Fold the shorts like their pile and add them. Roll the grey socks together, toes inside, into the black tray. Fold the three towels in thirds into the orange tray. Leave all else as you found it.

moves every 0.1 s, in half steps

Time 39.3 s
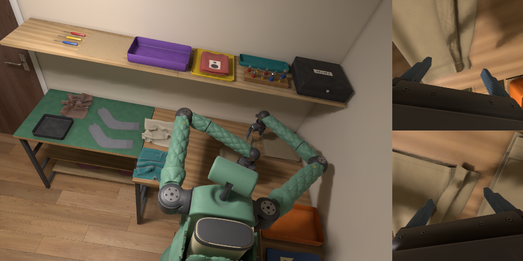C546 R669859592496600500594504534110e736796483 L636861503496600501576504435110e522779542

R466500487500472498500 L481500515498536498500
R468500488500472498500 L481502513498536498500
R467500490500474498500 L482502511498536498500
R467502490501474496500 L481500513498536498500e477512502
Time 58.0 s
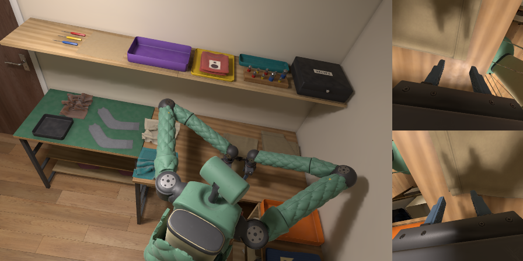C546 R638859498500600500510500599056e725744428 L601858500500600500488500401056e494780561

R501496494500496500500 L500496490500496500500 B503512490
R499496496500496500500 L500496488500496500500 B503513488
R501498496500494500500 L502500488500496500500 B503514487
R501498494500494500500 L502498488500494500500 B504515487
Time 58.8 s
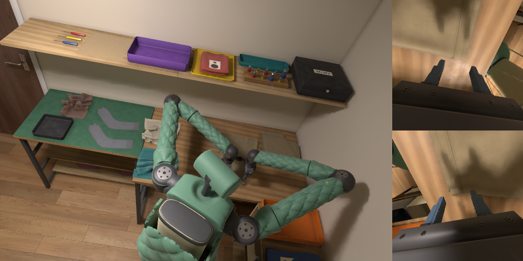C546 R638859498500600500511500599056e720745422 L601858500500600500488500401056e502780574

R501498494500494500500 L500496490500496500500 B503514488
R501496494500496500500 L500496488500494500500 B503513489
R501496496500496500500 L500498488 B503512489
R501498496500496500500 L502498490500496500500 B503510490
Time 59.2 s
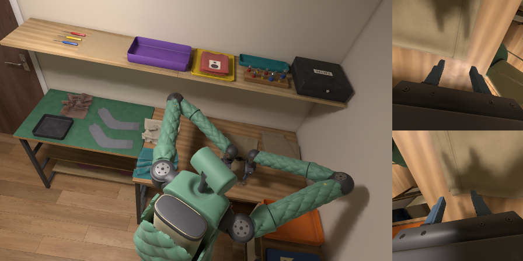C546 R638859497500600500510500599056e717745418 L601858500500600499488499401056e507780579

L501498492 B502509492
R501498496500498500500 L499498494500498500500 B501507494
B501505496
B501503498
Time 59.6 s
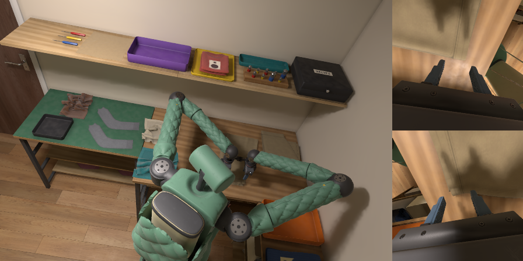C546 R638859497499600500511500599056e716746416 L601858500500600499488499401056e509780582

R498498498 L500498498
hold
hold
hold
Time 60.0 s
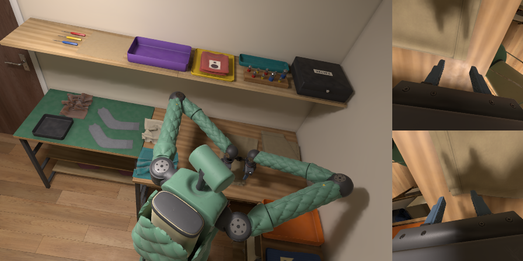C546 R638859497499600500511500599056e715746417 L601858500500600499487499401056e509780582

R498508502 L500508502
R499520504 L501522504
R500538508 L503544507500498500500
R500554510e511556530 L502560509500496500500
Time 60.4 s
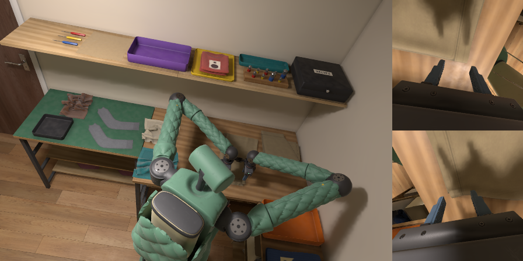C546 R638864498499600500511500599056e716748419 L602863501500600499488499401056e510783583

R499562508500498498500e517578530 L503568507
R499558504 L502560502502498498500
R498550500 L498552498
R498536498 L498536498
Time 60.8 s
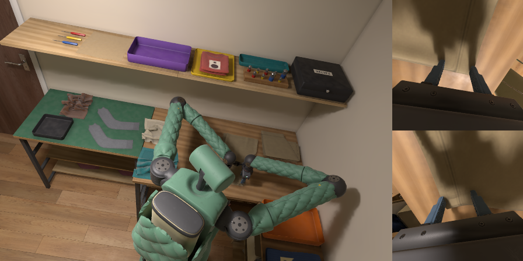C546 R638877500500600500510500600056e718761424 L602877502500600500490500401056e511792583

R498524498 L498524498
R498512500 L498512498
R498506500 L498504500
L498504500
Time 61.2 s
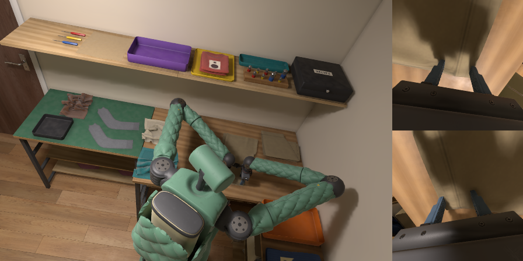C546 R638880500500600500510500600056e718763425 L602880502500600501490501401056e512794583

Le500502500
hold
hold
hold
R498504500502500500492 L498502498498500500492
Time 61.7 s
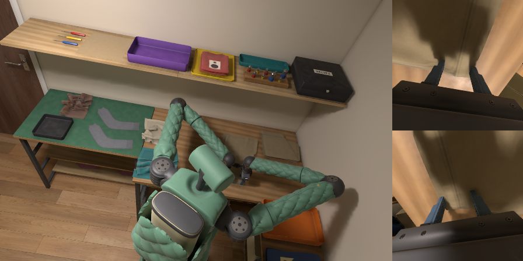C546 R638880500500600500510500600056e718763425 L602880502500600501490501401056e512794583

L498502500
hold
R498504502 L498502500500500502492
R498504502500500500492
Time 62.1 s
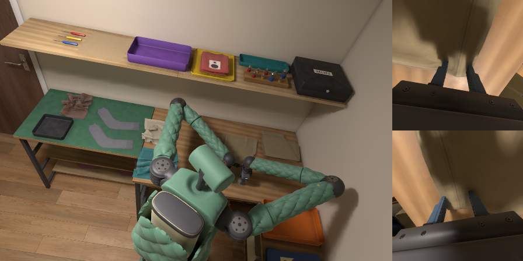C546 R638880500500600500510500600048e718763425 L602880503500600501490501401041e512794583

L498504498498500500492
R498504500502500500492
L496502497498500500492
R500504500502500498492
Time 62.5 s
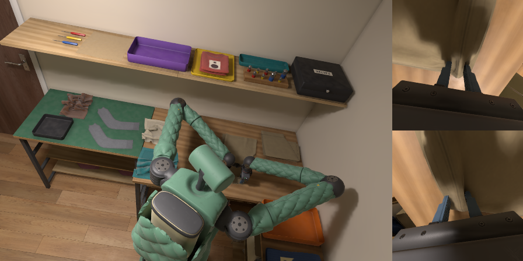C546 R638880500500600499510501600034e718763425 L602880503500600500490500401027e512794583

L496504497500500500492
R498504500500500500492
L496504497498500502492
R500504500502502500492
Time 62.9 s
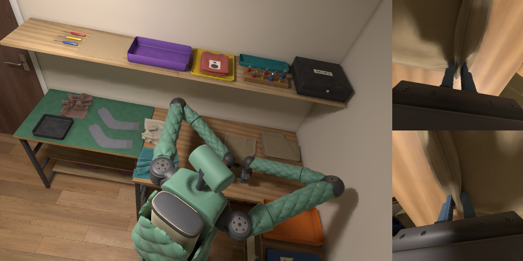C546 R638880500500600499510501600020e718763425 L602880503500600500490500401015e512794583

L496506497500500500494
R500504500500500498494
L496506497500500502496
hold
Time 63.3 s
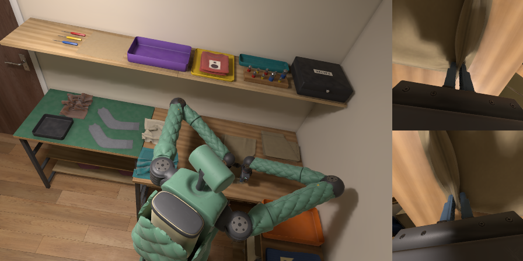C546 R638880500500600500510500599013e718763426 L603880503501600501490501401009e512794583

hold
R500504498502500500495
R500504500 L496506499498500502497
R499504504 L496506501
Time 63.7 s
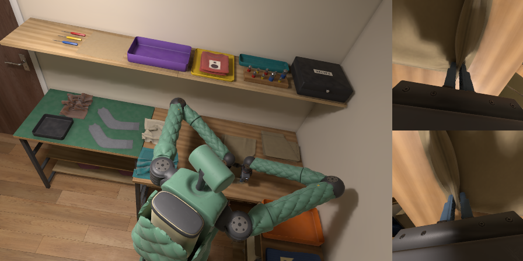C546 R638880500500600500510500600013e719763425 L603880503501600500490501401009e511794583

L496506501500500502497
L498506502500500500497
L498506502500500500497
L496506501500500502497
